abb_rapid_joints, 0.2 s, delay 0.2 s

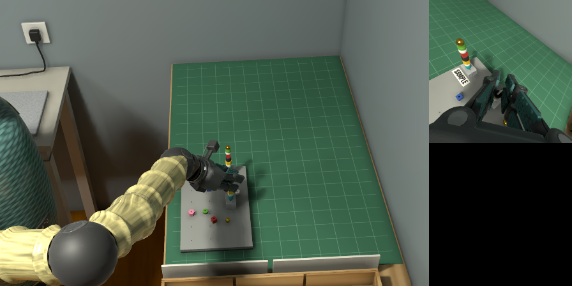R joints 118 10 68 117 58 38 76, 604 297 106, 41 59 -70, 83 -56 0, 14. Torso joints 493. Camera 993 -807 1315, -27 69 -67, 94 33 -4
MoveAbsJ [118.2,9.7,67.8,117.2,58.1,38.0,76.3], vmax, fine, tool0;
g_MoveTo 14.3;
Set_torso [492.8];

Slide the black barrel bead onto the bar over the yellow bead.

g_MoveTo 29.3;
